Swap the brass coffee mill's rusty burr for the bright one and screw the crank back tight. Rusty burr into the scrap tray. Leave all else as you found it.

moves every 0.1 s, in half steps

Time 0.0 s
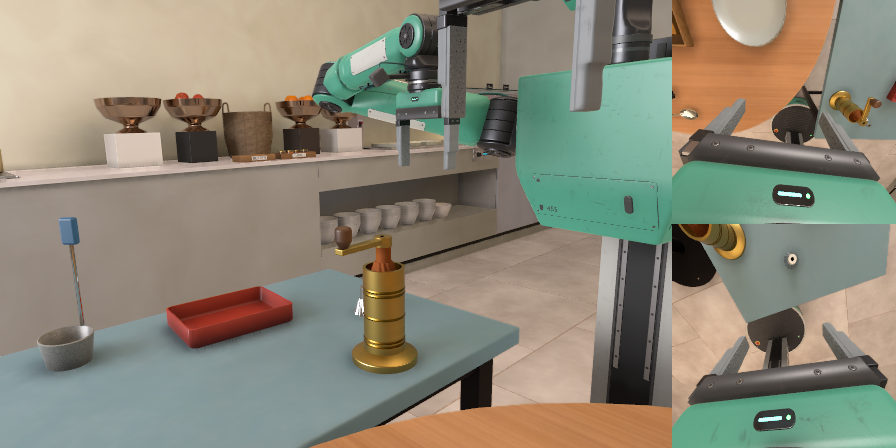C511 R541522465500600500449500586110e504479549 L535503345500600500449500586110e628462339

R502498500500500500497 L502498502
R497500493500502500500 L503500507500502502500
R492502480500504500494 L505504513497506505500
R484506462500506500500 L507510522493512511500
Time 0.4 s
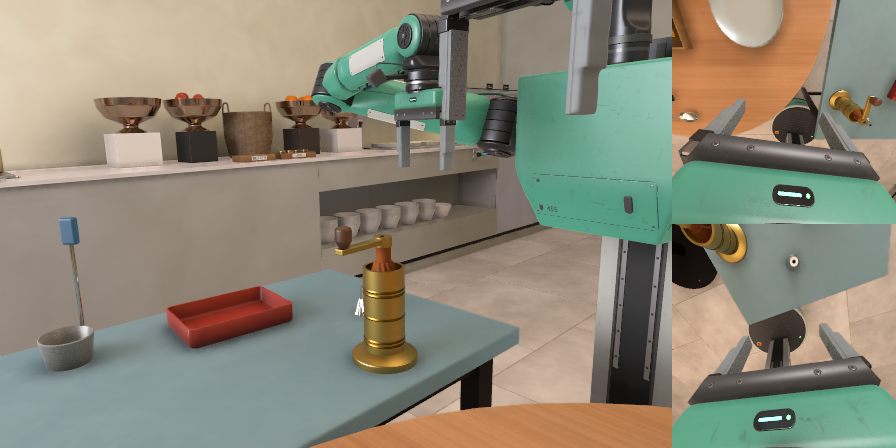C511 R540522462500600500450500587101e504479547 L536504347498600498452500588110e629462339

R474508443500510500493 L507514532492518517500
R467512427500514500500 L509518543491522521500
R462514414500516502492e492502428 L510520547490526524500
R459514409500516502500e495502423 L509520551490528526500
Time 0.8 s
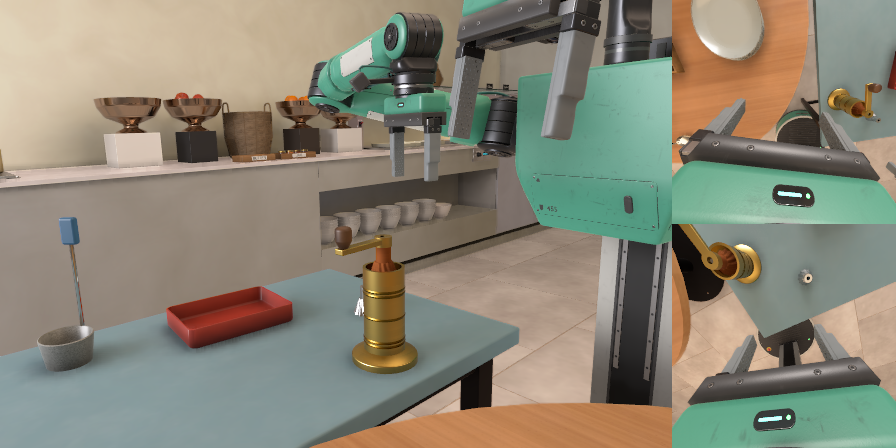C511 R532525446500600500459500591086e502480535 L537508355481598493467500595110e636463335

R457514408500516502492e499500424 L510518554492526525500
R457514408498516500500 L510520556494526525500
R457514408498516500495 L508520555496526528500
R460514415498516502500 L508520555496528528500
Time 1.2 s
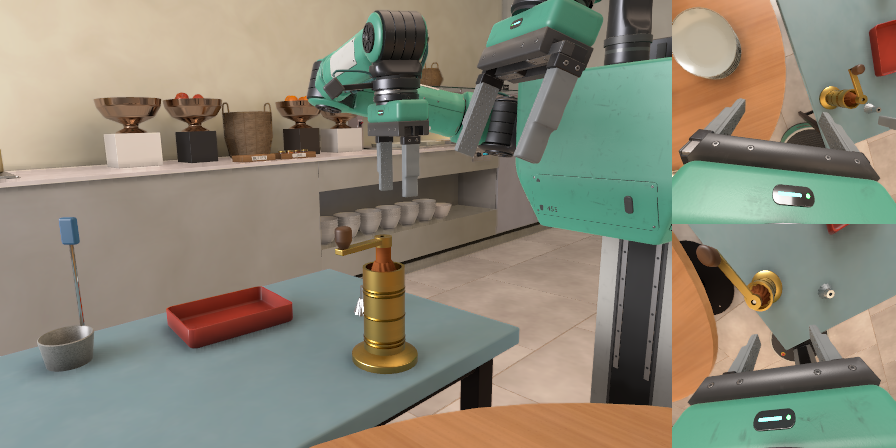C511 R523528427501600501470500595073e502481519 L539513367461592495486500599110e644467331

R466512425500514502497 L510520556496528526500
R472508440500510502500 L511518558498526526500e528522486
R481504459498508502500 L511516560500526527500e528524486
R490502479 L511518560502528527500e523530487
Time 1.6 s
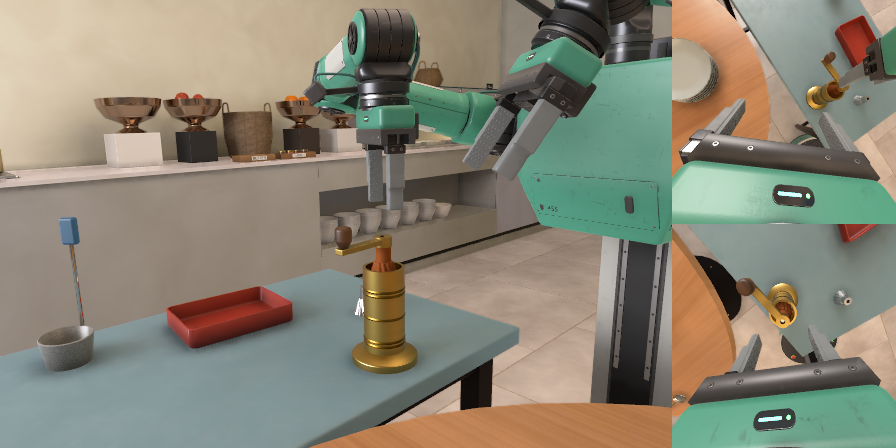C511 R518530415500600500477500597070e504482507 L541517378444583503506501600110e650472328

L509518559504528528500
R500498500 L509518559504528526500
L511518560504526526500
L509524559506526526500
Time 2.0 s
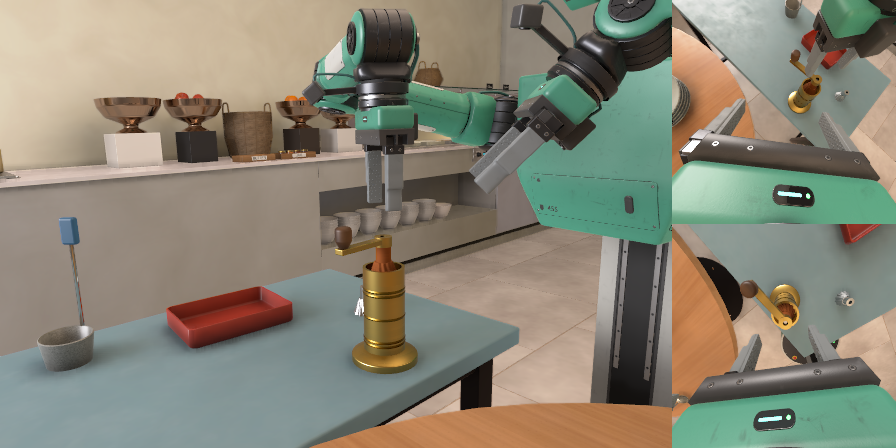C511 R517530414500600500477500597070e504482506 L543521390431570518525500597110e655479325

L505532559508528526500
L494544554511528525500
L485558548511526525500
L474574541511526523500e475562492
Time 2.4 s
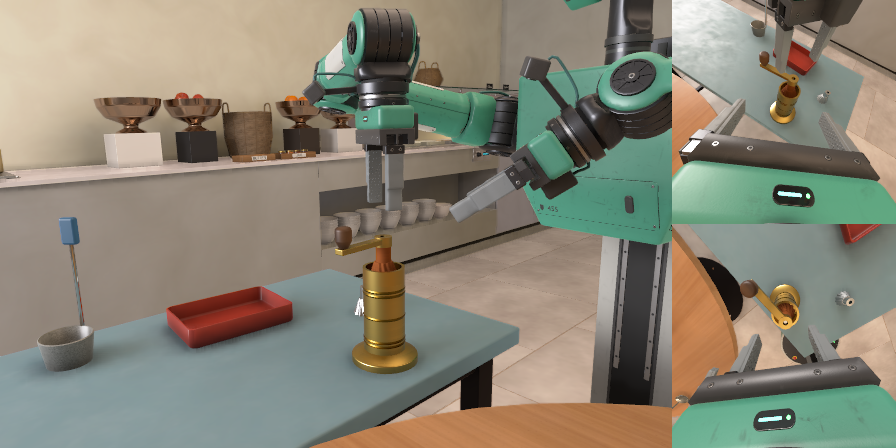C511 R518530414500600500477500597070e504482506 L541532401425555537544500590110e655490323

L467588536510524521500e462566497
L459594528510522519500
L456596521511518517500
L457588517509516514500
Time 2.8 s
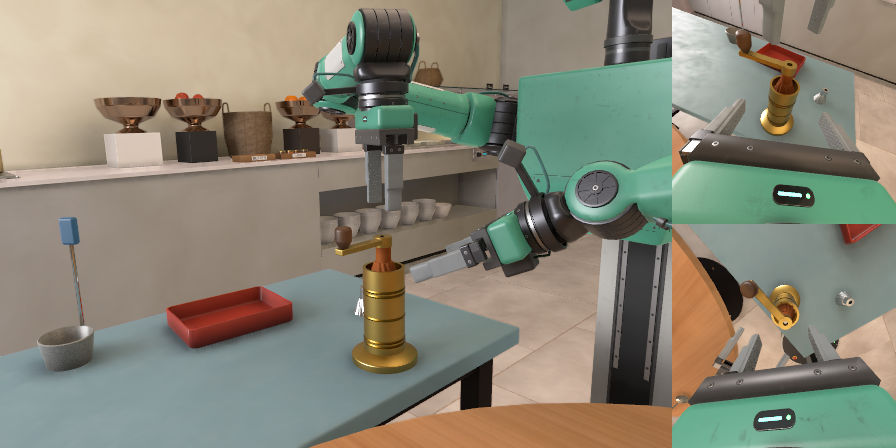C511 R517530414500600500477500597070e504482506 L532552406425542552557500582110e647505323

L462580514508514512500
R501498504 L469562511506510510500
L479544510505508507500
L488524506
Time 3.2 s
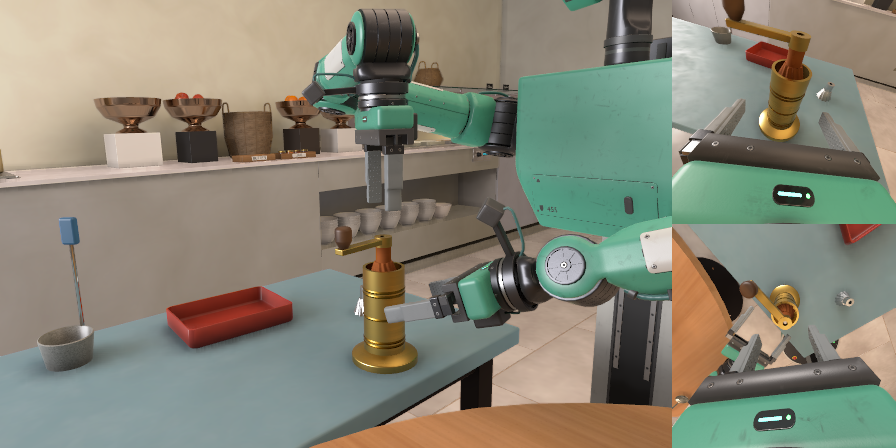C511 R517530414500600500477500597070e504482506 L526564408427534559563500577110e638512325

hold
L502500502500500500500
hold
hold
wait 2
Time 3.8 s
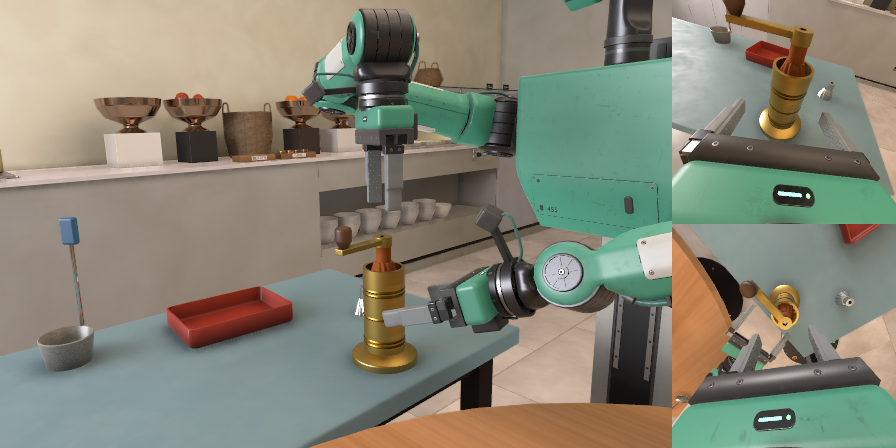C511 R517530415500600500477500597070e504482506 L526564408427534560563500577110e637512325

hold
R503496505 L501496506
hold
hold
hold
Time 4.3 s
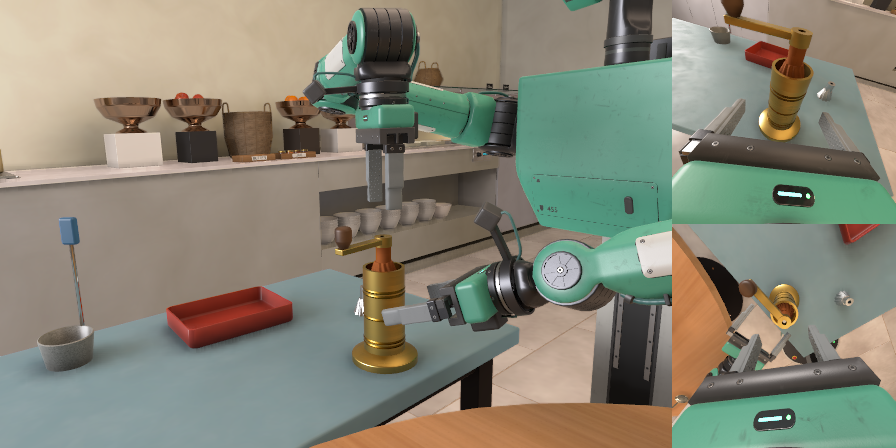C511 R518530415500600500477500597070e504482507 L526564408427534559563500577110e637512325

R491506504500500500460 L493502511500500500495
R478516505500500500460 L483506519500500500485
R466528507500500500460 L471510530
R459538509500500500460 L461512536500500500490
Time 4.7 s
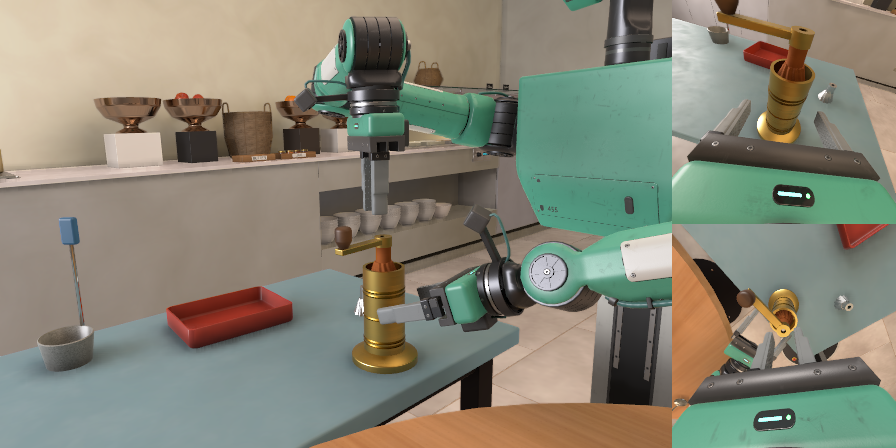C511 R514533415500600500477500597022e503484508 L522565411427534560563500577095e633516326

R467546509 L458514542
R480550506 L461514538500498500496e452534524
R493540503 L470510532e460528522
R500528502 L479506522e472514514
